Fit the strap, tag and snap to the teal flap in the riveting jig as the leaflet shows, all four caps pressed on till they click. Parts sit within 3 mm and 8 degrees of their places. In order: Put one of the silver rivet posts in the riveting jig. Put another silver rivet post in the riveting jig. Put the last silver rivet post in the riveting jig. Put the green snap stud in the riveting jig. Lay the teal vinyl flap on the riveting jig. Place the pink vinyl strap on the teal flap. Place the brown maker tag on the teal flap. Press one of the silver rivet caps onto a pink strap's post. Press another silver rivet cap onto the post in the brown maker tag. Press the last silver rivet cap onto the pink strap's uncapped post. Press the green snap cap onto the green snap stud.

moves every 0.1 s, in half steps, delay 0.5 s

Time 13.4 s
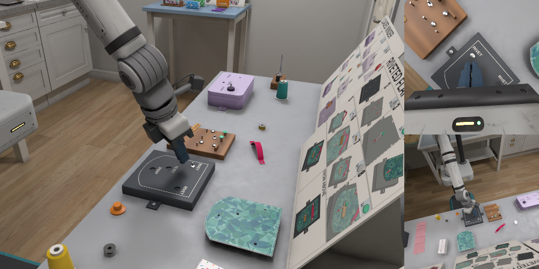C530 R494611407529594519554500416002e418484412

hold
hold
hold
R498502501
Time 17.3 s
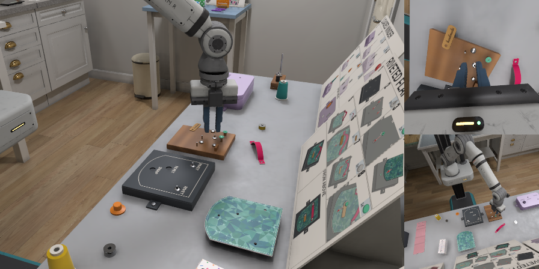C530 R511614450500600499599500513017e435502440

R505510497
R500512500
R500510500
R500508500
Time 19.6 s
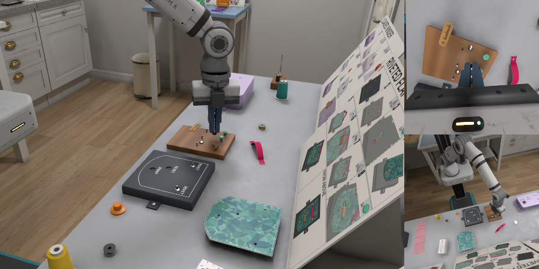C530 R510612446500600500599500512002e433499437

R438502416
R450510434501504502500
R468516456
R485514481498502501500
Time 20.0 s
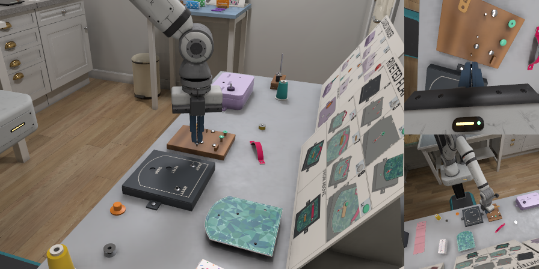C530 R498612429501600500600499509002e426490428

hold
hold
hold
hold
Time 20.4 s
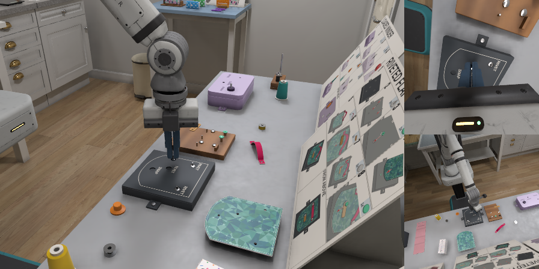C530 R486613414500600501600500506002e422487421

R502500499
R503500498
R503502498
hold
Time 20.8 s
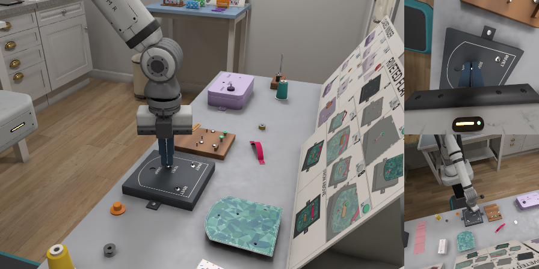C530 R485614413500600500600500506002e422487420

R500504500
R500506500
R500506500
hold
hold
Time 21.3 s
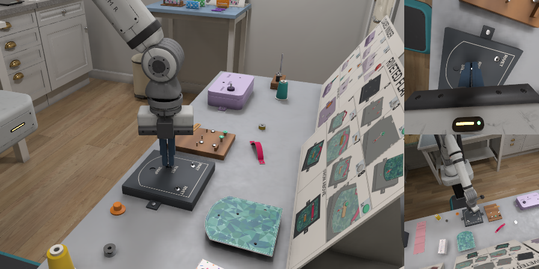C530 R486614413500600500600500506002e422487420

hold
R500500500500500500515
R500500500500500500511
hold
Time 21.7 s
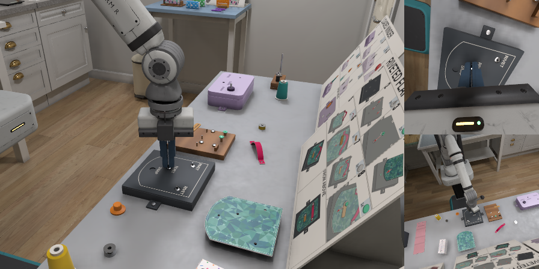C530 R486615413500600500600500506002e423488420

hold
hold
hold
hold
hold
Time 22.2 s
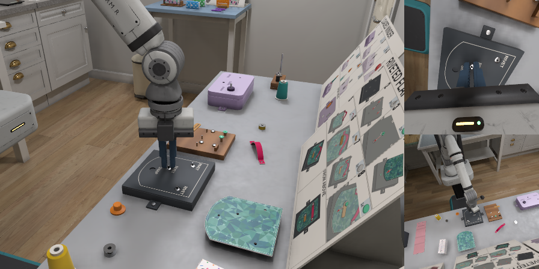C530 R486615413500600500600500506015e423488420

R505488509
R515480519500500500506
R535482545500502500500
R552494567500504500500
R566500582500504500500
R569500587500504500500
R569498587502506499500
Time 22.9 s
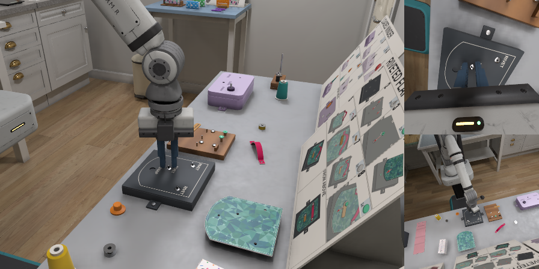C530 R486614414500600500600500506013e423487421

R569498587502506499500
R569500587
R567500584500504500500
R553504568
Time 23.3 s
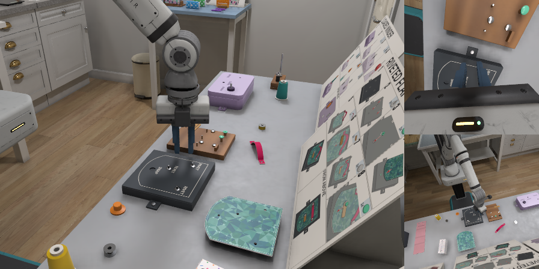C530 R497613427500600499600500503019e428493429

R540506549502502499500
R519506526
hold
hold
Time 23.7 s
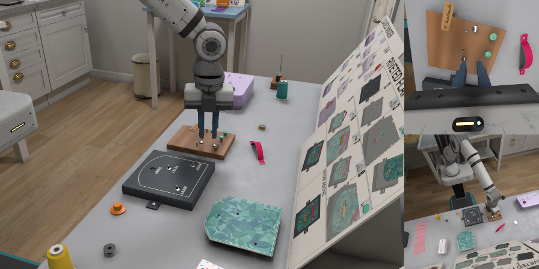C530 R511613445500600500600500500019e435502438

hold
hold
R504502495
R508502493
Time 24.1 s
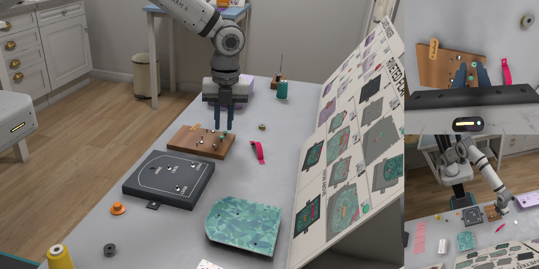C530 R518614453500600500600500498019e438508441

R506506494
R503508498
R500510500
R500510500
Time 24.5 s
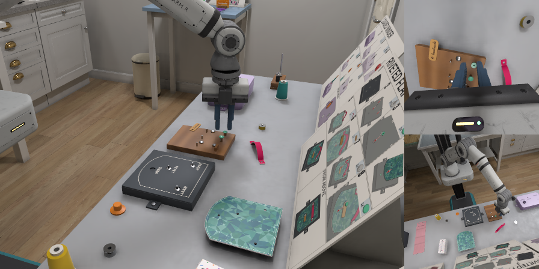C530 R518614453500600500600500498019e438508441

hold
R500504500
R500500500500500500489
hold
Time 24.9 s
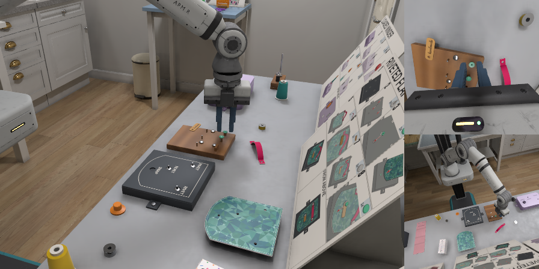C530 R519615452500600500600500498019e439509441

hold
hold
hold
hold
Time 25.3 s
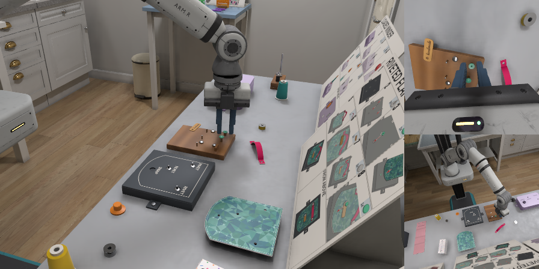C530 R519616452500600500600500498019e440510441

hold
hold
R496486498
R492474493500502500500
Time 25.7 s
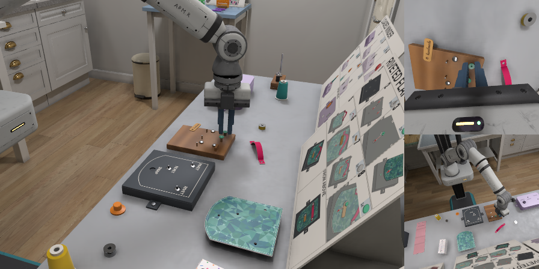C530 R519616452500600500600500498011e440510441

R470476471500504500500
R447490448500504500500
R429498430500506500500
R423498422500506500500
R420498421498506501500
R421500419498506501500
R422500420500506500500
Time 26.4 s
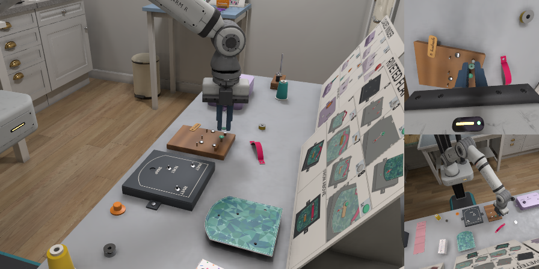C530 R515613449500600500600500497011e436503438

R420500421500508500500
R420500421498508501500
R424502424498506501500
R440508440499504503500
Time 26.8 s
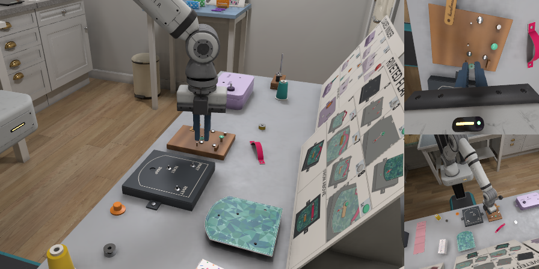C530 R500613433500600500600500493011e428492430

R458516459
R482514480500502500500
hold
hold
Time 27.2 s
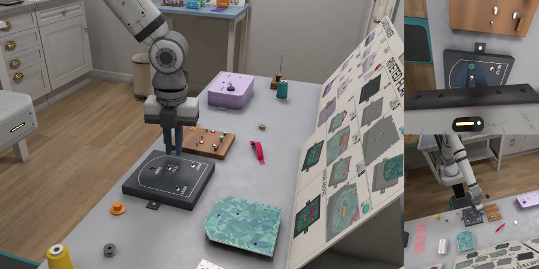C530 R484613417501600500599499488011e420484422

R501498502498500501500
hold
hold
hold
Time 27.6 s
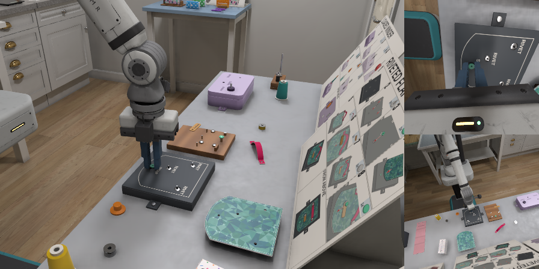C530 R477615410500600500599500486011e419484419

R498502501
R498506501
R498506501
R501506502
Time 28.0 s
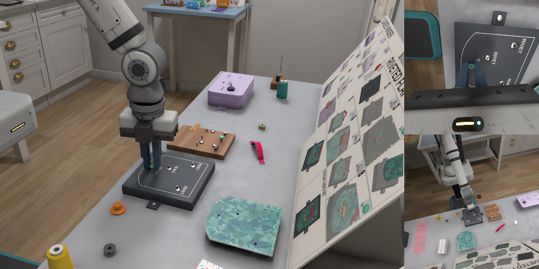C530 R477615410500600500599500486011e419484419

hold
hold
hold
R499500498500500500507
hold
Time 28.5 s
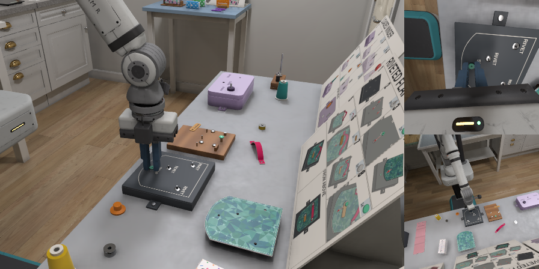C530 R477616410500600500599500486011e419484419

hold
hold
hold
hold
R500496500
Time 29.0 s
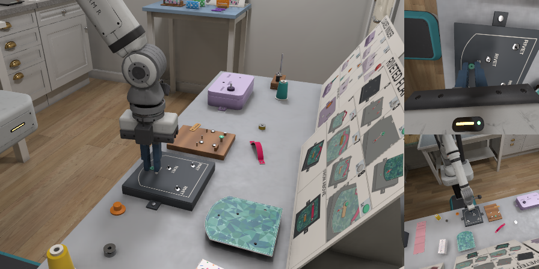C530 R477616410500600500599500486013e419484419

R500482500e500484500
R500464500e500466500
R500448500e497452499
R498446501e496450500
R500448500e496450500
R500452500e500454500
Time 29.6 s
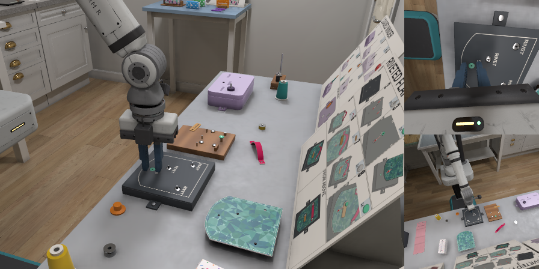C530 R477616410500600500599500486018e419483419

R500456500e502456499
R500466500e506460499
R500480500e508474498
R500494500
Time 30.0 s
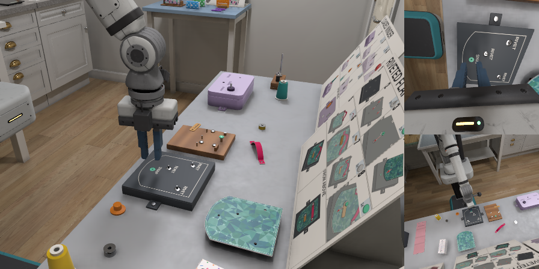C530 R477606410500600500599500486018e418473419

hold
hold
hold
hold
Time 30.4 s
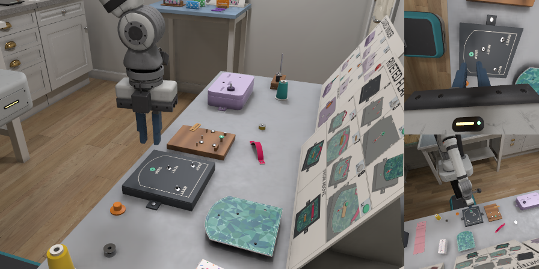C530 R477598410500600500599500486018e419466419

R519506477498504480526
R539512455493508460500
R549514437490510446500
R553512432488512442500
